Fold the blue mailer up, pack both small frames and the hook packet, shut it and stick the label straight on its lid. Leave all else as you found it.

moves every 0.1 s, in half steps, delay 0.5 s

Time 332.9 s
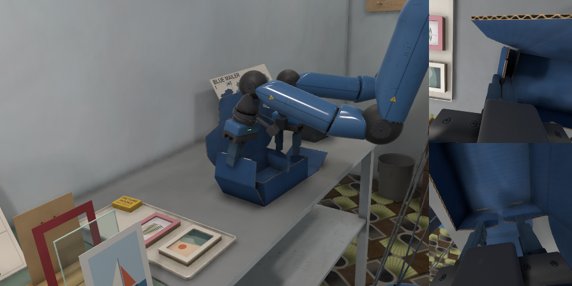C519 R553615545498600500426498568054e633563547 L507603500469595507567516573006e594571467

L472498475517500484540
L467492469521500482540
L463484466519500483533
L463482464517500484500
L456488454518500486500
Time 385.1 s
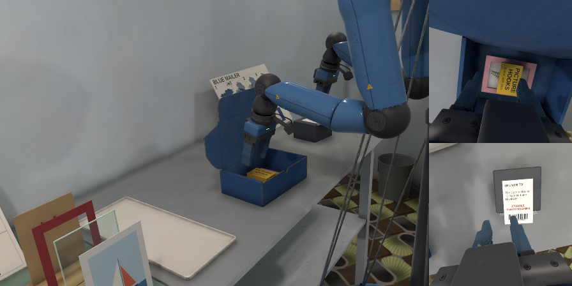C519 R595592611480596519568500573034e651564540 L520608515481597518568500574062e590561450

L441488464
L471494482
hold
hold
hold
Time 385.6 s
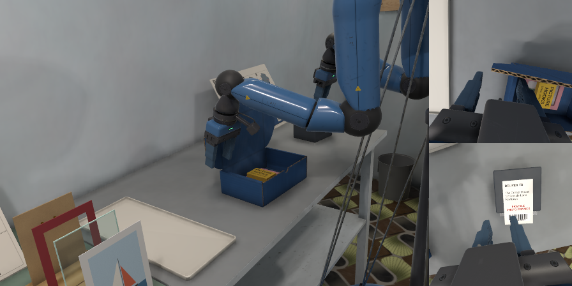C519 R595592611480596519568500573034e651564540 L494601501480596519568499574062e581564466

hold
hold
L500500500500502500500
hold
hold
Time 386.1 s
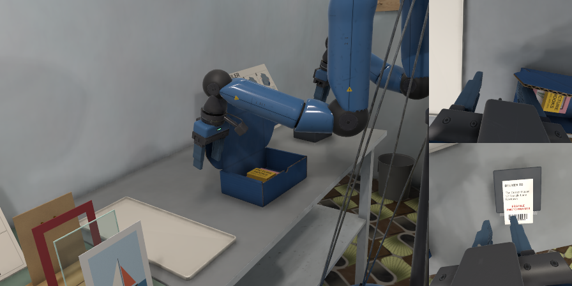C519 R595592611480596519568500573034e651564540 L488600497480596518568500574062e575565468

B499501500
B495504501
B488509502
B480514504
B474518505
B468522506
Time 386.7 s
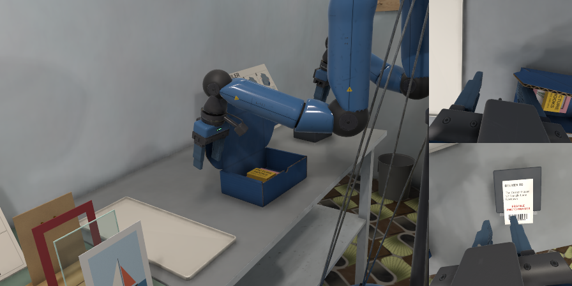C519 R595592611480596519568500573034e651564540 L488600498480596519568500573062e575565468

B464525507
B461527507
B460529507
B459529508
B460528508
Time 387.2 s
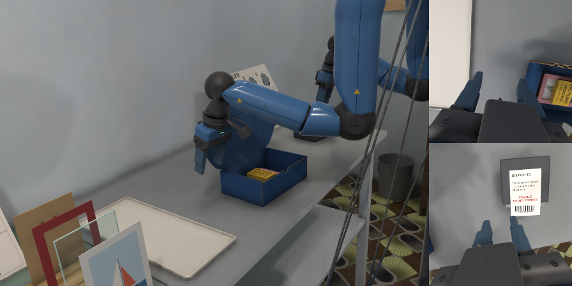C519 R595593602480596518567500574034e652564530 L490600487480596518567500574062e577565458

B462526507
B466524506
L502500504 B471520505
B477516504
B484512504
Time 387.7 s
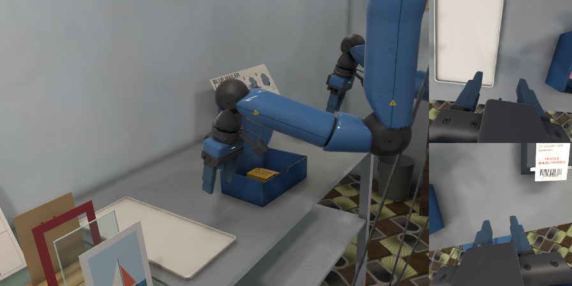C519 R598592574479596518565500576034e657564505 L496600457479596518565500576062e584565431

B491507502
hold
hold
hold
hold
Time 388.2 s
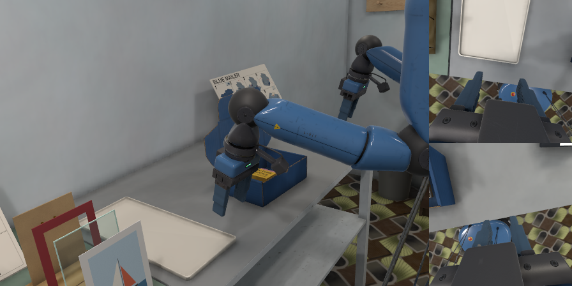C519 R601592552479596518564499577034e662564485 L502600433479596518564500577062e590565409

hold
hold
hold
hold
hold
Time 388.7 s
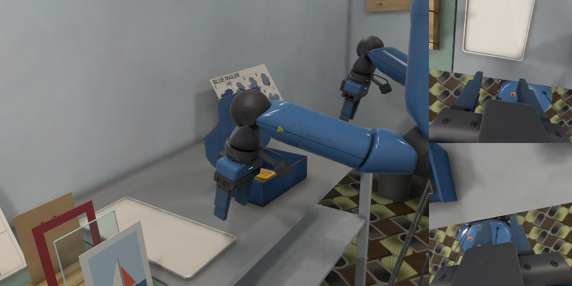C519 R601592550479596518563500577034e662564483 L503600430479596517563500577062e591565406

hold
hold
hold
hold
hold
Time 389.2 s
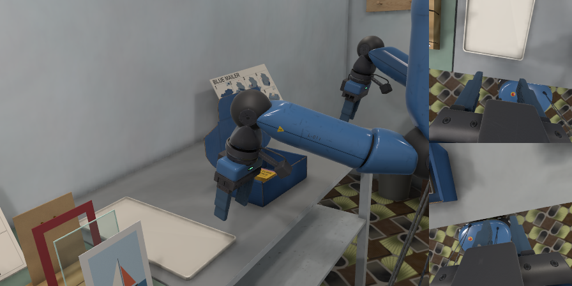C519 R601592550479596518563500577034e662564483 L503600430479596517563500577062e591565406

hold
R480492504483514507506 L494492522504514500478
R457484506466528517500 L489484544507528501500
R443478509458538523500 L483480562509536501500
R437474510451542523500 L481478571511542500500
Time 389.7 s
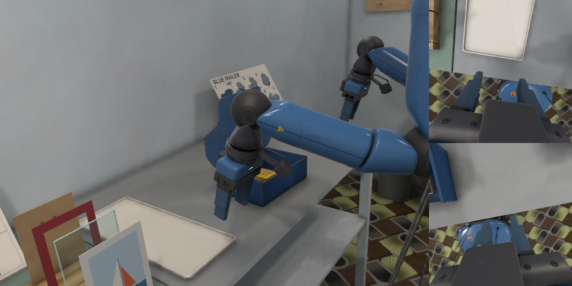C519 R601592550479596518563500577034e662564483 L503600430479596517563500577062e591565406

R433472511449542524500 L480474574513544501500
R433470511450542526500 L482474573513544501500
R435468511450544526500 L483474573513546501500
R436468513450544526500 L483472573513546501500
R434468513448542525500 L483472573513546501500
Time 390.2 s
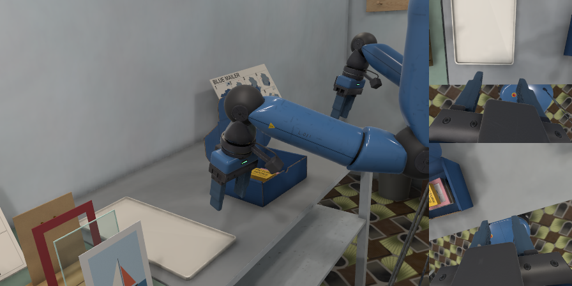C519 R594589551470595502575522562040e655565491 L501598438482595525576497565055e586565407

R434470513446538521500 L482474573513546501500
R438474512441532515500 L481474571513544501500
R441476510434524509500 L483472571513544501500
R446478510430516504500 L484472570513546501500
R449478509432510503500 L484474570513546501500
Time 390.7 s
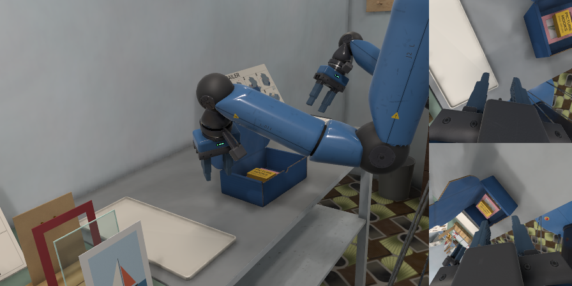C519 R575581554444579477580559508040e647564504 L496591459497591541596492526040e570563412

R449478509431508501500 L483474571513544501500
R449478509431508501500 L484474568512544502500
R450478511432508503500 L485474561512540502500
R453478512435508502500 L486478554512536502500
R461480510446506501500 L489480546509530501500
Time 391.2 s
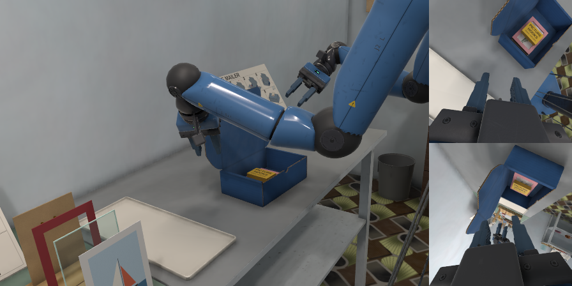C519 R558574558427551455568554451040e640560516 L491583479517586549598492481040e552557421

R471484508457504501500 L492484536507524501500
R485492505476504500500 L495490519
R496498500494502501500 L500496504501504502500
R501498497
hold
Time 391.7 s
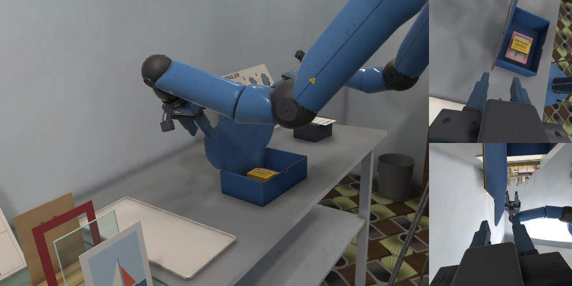C519 R544568561422513439563513423040e632553529 L487577497536580548582497443040e536544433

hold
hold
hold
L499500498
L499500498
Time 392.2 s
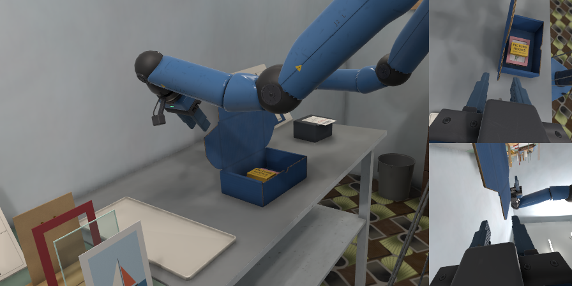C519 R540566562421500439561497421040e629551532 L486575503541579545575499434040e531539438

hold
hold
R482500477500490500500 L514526513
R463500455500478500500 L528550529499500498500
R460500454500476500500 L529556531
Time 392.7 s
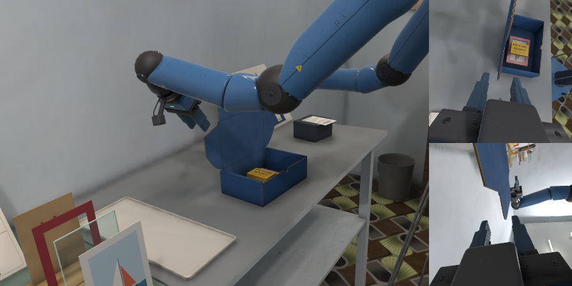C519 R540566562421500439561498421040e629551532 L486575502541579546575499434040e532539437

R466500462500480500500 L522544525
R482500477 L514524513
L506506504
hold
hold
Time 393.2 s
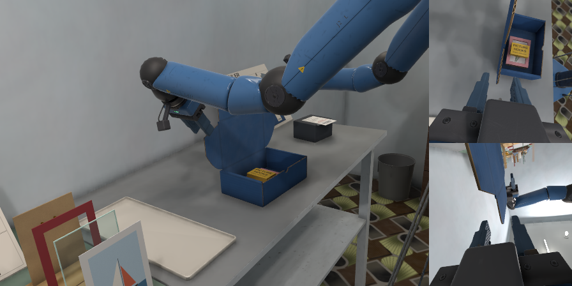C519 R536566557426500433567498426040e625548533 L489580505542579545575499434040e533540438

hold
hold
R500500500500500500460 L500500500500498500460
hold
L502498499500500500500
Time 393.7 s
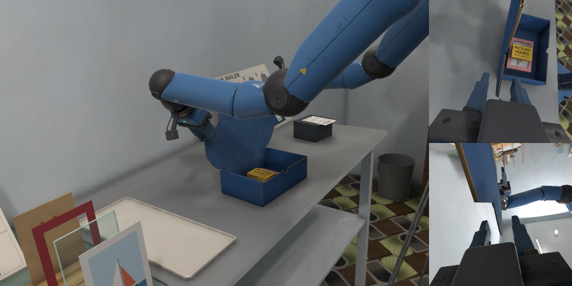C519 R531566552432500427573498432040e620545535 L492587509542579545575499434040e535541440

hold
hold
L500500500
hold
hold
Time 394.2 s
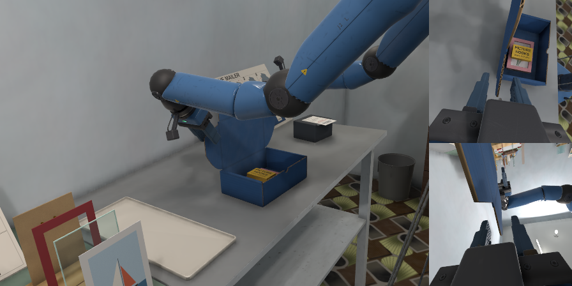C519 R531566552432500427573498432031e620545535 L492587509541579546576499434040e536542439

R503500497508498508500 L500500500500502500500
R508500492520498522500 L500500500503504501500
R516502487536500537500 L501500497
R522506480549500553500
R524512479557500562500 L500500500500500500500
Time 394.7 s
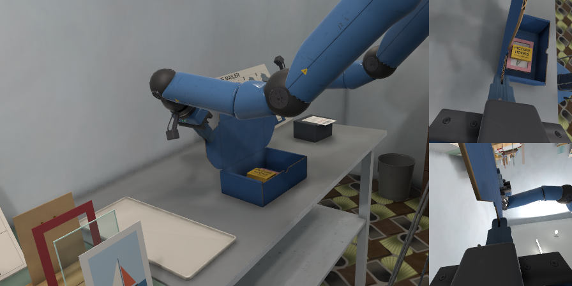C519 R532566552432500427573498432002e620545535 L492587509541579545575499434002e536542439

R522518480562500567500 L500500500500500500500
R519522483562498567500
R516526487562498567500
R510530489562500569500
R508532492562500569500
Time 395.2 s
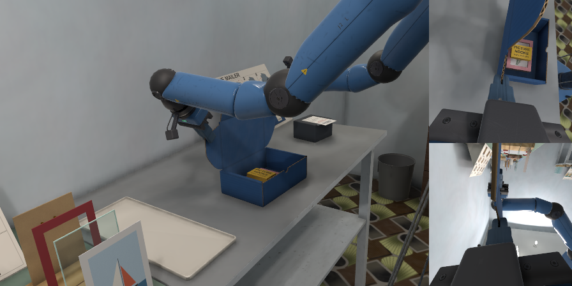C519 R535567549432500427569534436002e623549531 L493587509542579545574500432002e536542439

R503532497561500565500
R500532500559500562500
R497528503556500559500
R493524505549500553500
R493518505536500537500
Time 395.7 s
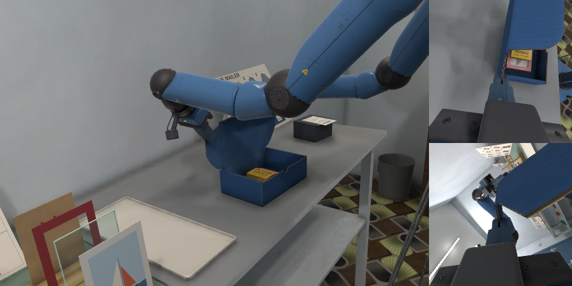C519 R539573545432499427525594476002e627552527 L492587509541579546574501432002e536542439

R496508502518500516500
hold
hold
hold
R500500500501500502500
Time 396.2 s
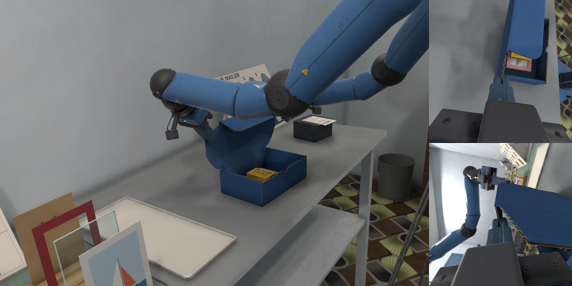C519 R539581545433499426470591527002e624550531 L492587509541579546574501432002e536542439

hold
L502500499
hold
hold
R502498499498500494534
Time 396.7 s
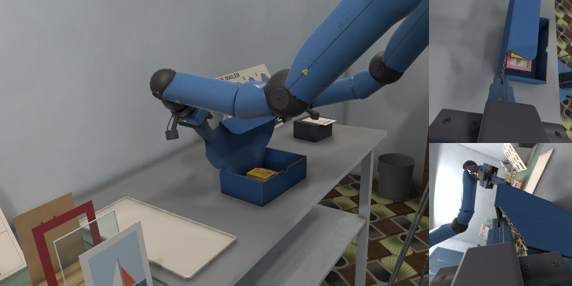C519 R539582545432500426463587533002e623549531 L492587509541579546574501432002e536542439

R502496499494500492500
R507494501492500491500
R513494510492500491500
R524498525
R535500541499502498500
R549500557502512499500
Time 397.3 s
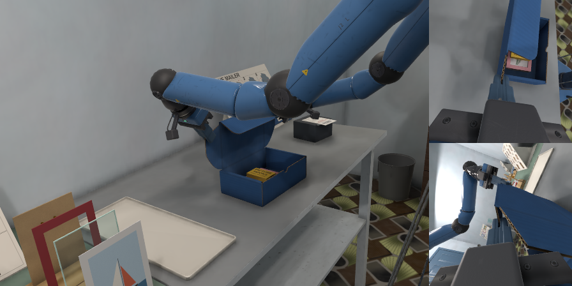C519 R539582545433500426465588532002e623549531 L493587509541579546574501433002e536542439

R555498561510520502500
R538494547532506504500
R515490529554488505500
R497488519565478505500
R492490512567476504500
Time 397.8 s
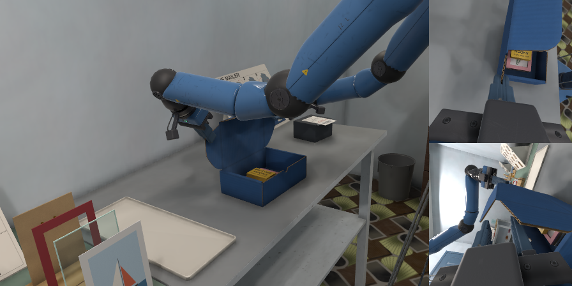C519 R545581552431500428471591528036e626549533 L493587509541579546574500433002e536542439

R490490513564474503500
R491490515564474503500
R491488515565474505500
R491488515565474505500
R490490517564474503500
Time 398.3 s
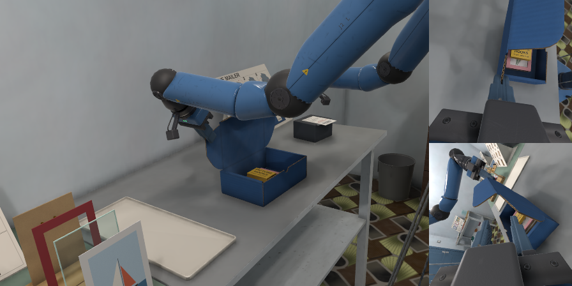C519 R552579562434527430465571561036e630550534 L493587508541579545574500432002e536542439

R487494514560472502500
R477516501541464504500
R469540485521458504500
R470550476510470502500
R476546474
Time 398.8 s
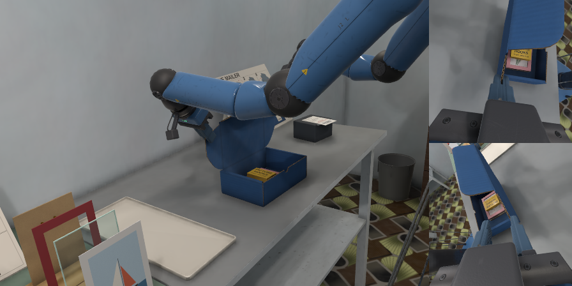C519 R549576566448566446445523580036e626549534 L493587509542579545574500432002e536542439

R486526482
R497508493500500500500
hold
hold
R500498500500500500464
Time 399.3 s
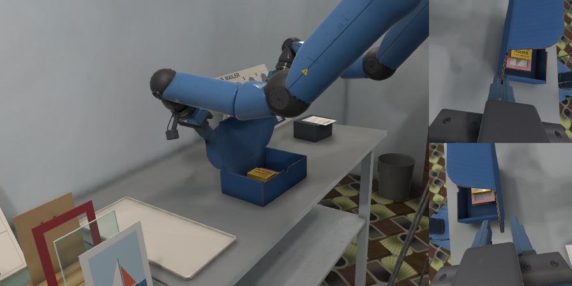C519 R542584564461579452423500564036e619546533 L493587509542579545574500432002e536542439

hold
hold
R500500500
hold
hold
R502500499500506500500 L502500499500496500500
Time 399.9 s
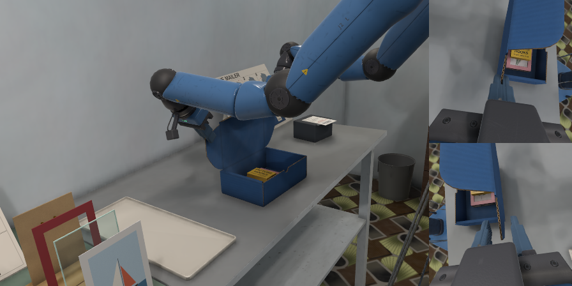C519 R541587562461579452423500563036e618546531 L493587509542579545574500432002e536542439

R508500492501534502500 L508500494503470501500
R513500486503562503500 L518500490503444503500
R519500479502572504500 L527502486503434503500
R518502475502572504500 L529502487503430503500
R511502476502570504500 L529502492505430502500
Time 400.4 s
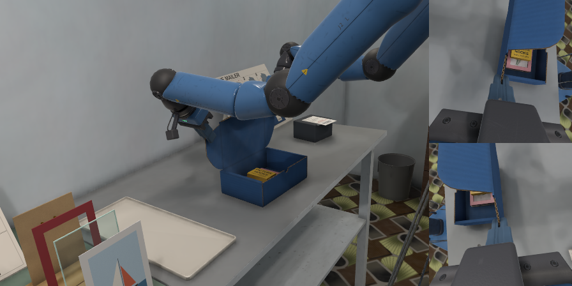C519 R541587562461579453423500564002e618546531 L493587509541579545574500433002e536542439

R507502475500570504500 L526504495504430500500
R502504475500570504500 L524504500504430500500
R502504473500568504500 L525504502504432500500
R500504474498568505500 L526504504506432499500
R496504476498568505500 L525504507506432499500
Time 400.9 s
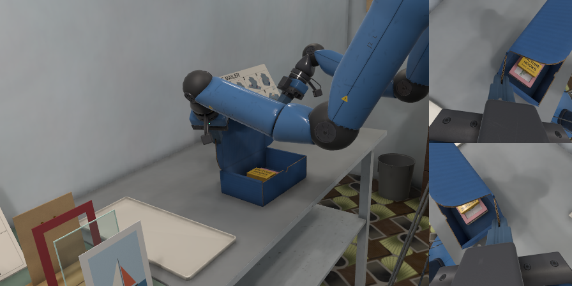C519 R545587558439577484471497596002e633559514 L498587506509578563598503481002e555557428

R492504477496568506500 L522504510506432499500
R493504479497564508500 L520506511508436499500
R507512480509540520500 L523514497518462512500
R523522477524512531500 L526524480527488528500
R535530474530500535500 L530530469531500537500
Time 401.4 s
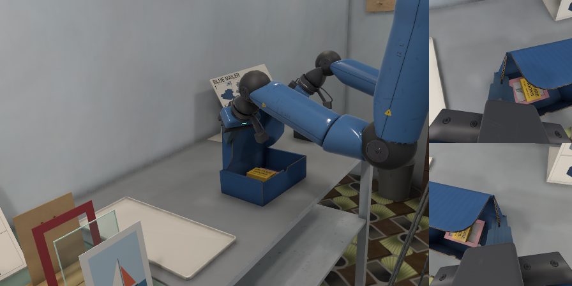C519 R545587551438574528538497592002e647564496 L505587506466574558588503547002e577564417

R535532474532498534500 L530532468530502535500
R526528480525498528500 L522530475526502530500
R517526488518498523500 L513526486518500523500
R510524493516500517500 L507524491514500518500
R508520494513500516500 L507520491513500516500
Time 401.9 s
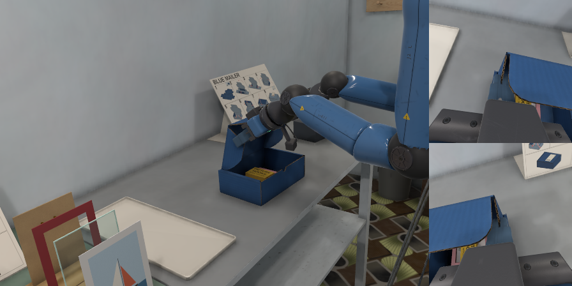C519 R547591544440556557569501572002e657565490 L511590505437556554565499576002e587565407

R510518493513500514500 L509518490513500514500
R512518493512500512500 L509518490513500514500
R511518495513500514500 L508518492513500514500
R509520496513500516500 L508520492513498514500
R508522494513500516500 L506522493513500516500
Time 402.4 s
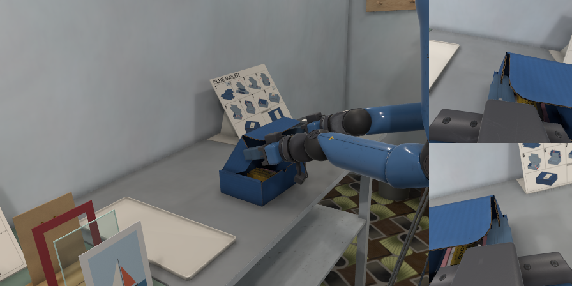C519 R552597540429527565568500574002e671564488 L516597500428527564566500575002e594564393

R505514496509500511500 L503514497509500511500
hold
L500500500
hold
L500500500500500500518
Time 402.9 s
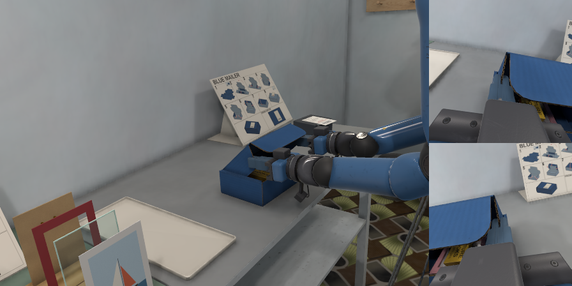C519 R555602538426508567567500574002e670564488 L519602498426507566567500575002e594564393

L498500501
hold
L504500494
L515500485
L533498471
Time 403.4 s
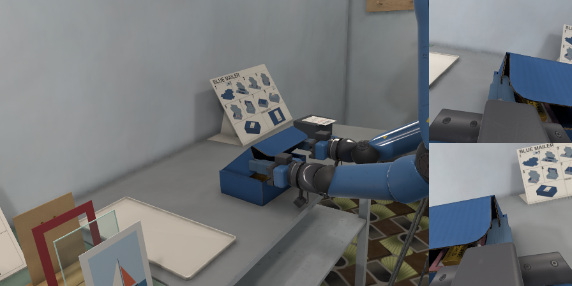C519 R555604537426503567567500574002e669564489 L519603498426503567567500574002e593564395

L545494459
L535492461498492496500
L516492471494484492500
L508492477492480491500
L504492479491478489500
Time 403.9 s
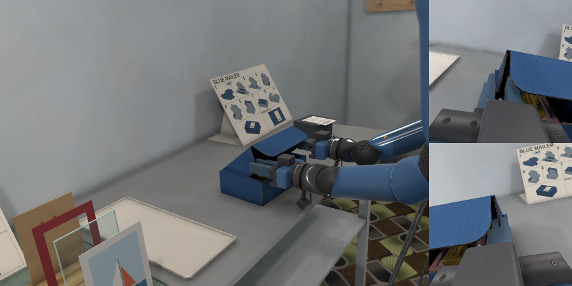C519 R555604537426503567567500574002e669564489 L522603495426503567567500575020e594564393

L488488481488482481500
L471482484484488472500
L463480485482492469500
L464478487482494469500
L466478497480496469500
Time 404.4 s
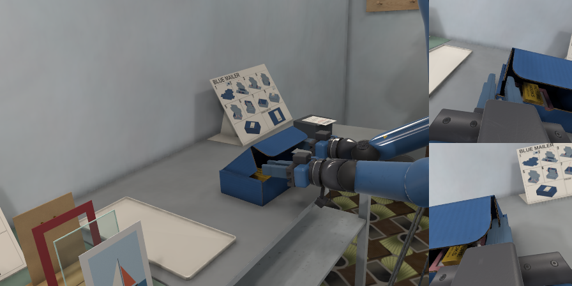C519 R555604537426504567567500574002e669564489 L528602486418511557557500582020e593561382

L469478509480502469500
L468476516480506469500
L468474516479506467500
L464470527475508458500
L459466542469512448500
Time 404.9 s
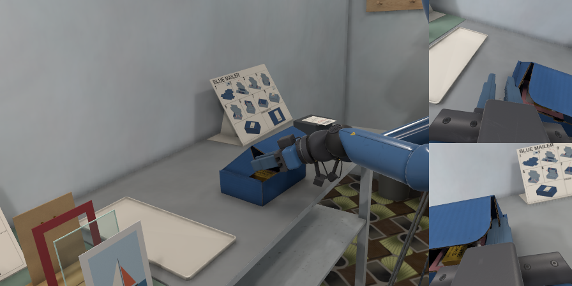C519 R555604537426503567567500574002e669564489 L520596482420541545549500587020e597561382

L473474568464518446500
L494494596462520447500
L517508610464516452500
L538518614467512460500
L553530603476508469500
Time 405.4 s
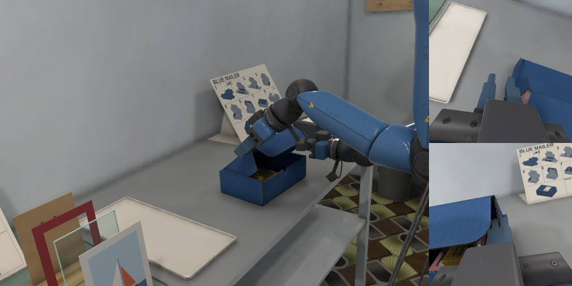C519 R555604537426504567567500574002e669564489 L511589487443573536554501584020e592564400

L561538587485504480500
L553546558492500491500
L531552532
L513540514502500499500
L503518503502500499500
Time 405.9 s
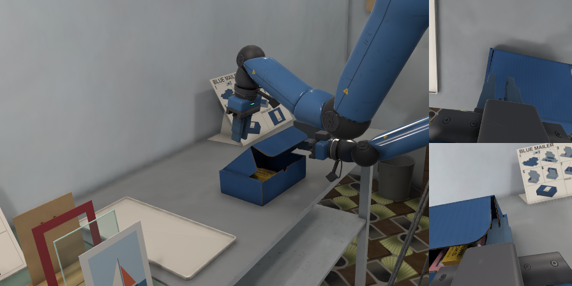C519 R555604537426503567567500574002e669564489 L514590515485598513566501575020e565556440

hold
hold
R498500501500500500518
hold
R506500493
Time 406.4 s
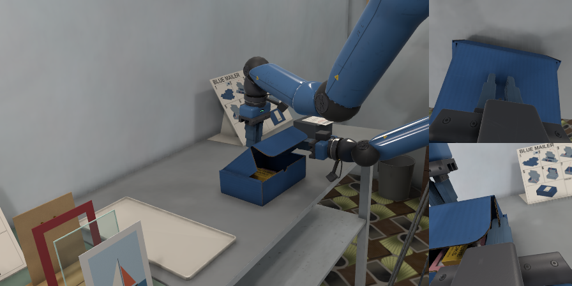C519 R555604537426503567567500574002e669564489 L524601527492599507567500574020e564550451

R517500484
R537498469
R550494463497504499500
R557484486490518491500
R556472513482528484500
R538464516479522481500
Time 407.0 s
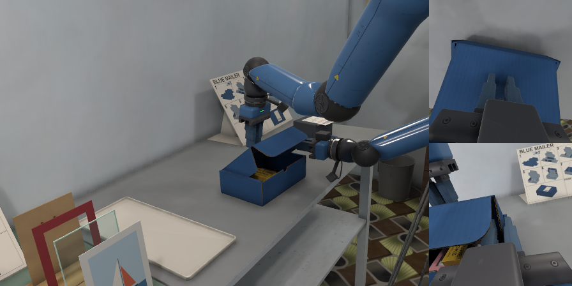C519 R556604537426503567567500574020e669564489 L524601527492599507567500574020e564550451

R518458507479512483500
R509452501481506482500
R502450495482504484500
R474452470484492487500
R441456443486480488500
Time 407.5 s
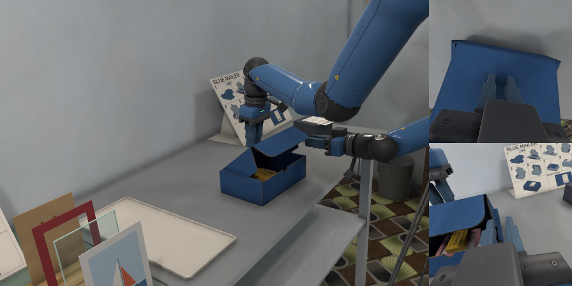C519 R569600533434513574575501566020e680561492 L524601527492599507567500574020e564550451

R425474432495478493500
R426498434503480501500
R448524455505486507500
R473538477506494508500
R492528491505498507500
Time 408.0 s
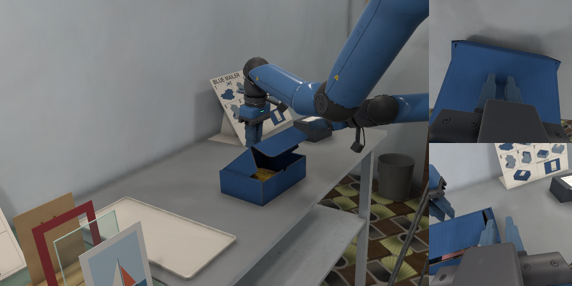C519 R569588531441537572577500564020e683560492 L524601527492599507567500574020e564550451

R498508496
hold
hold
R494524507 L499504498
R488546514
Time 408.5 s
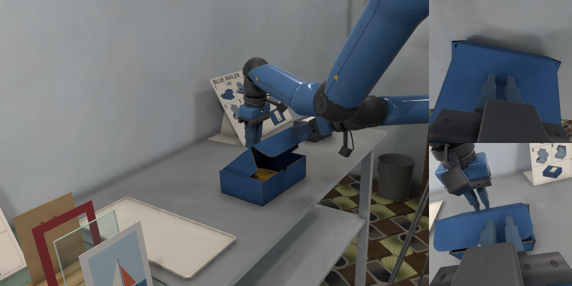C519 R553589517431536563567500574020e673563494 L523601526492599507567500574020e564550451

R484548518 L502504499
R482538519 L502504499
R483532516 L501506497
R489528509 L503508497
R496526502 L505512496
